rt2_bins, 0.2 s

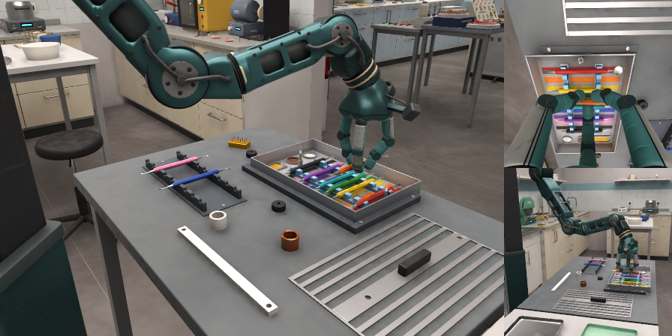R 329 -462 80, 0 0 -100, -30 95 1, 13, tips 0 -14 152, 12 7 152, -14 8 153. Base. Camera -418 -412 402, 89 19 -42, 20 -98 -2

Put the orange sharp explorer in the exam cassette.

0 129 119 112 128 128 130 255 128 128 128 128 128 128 128 128 128 128 128 128
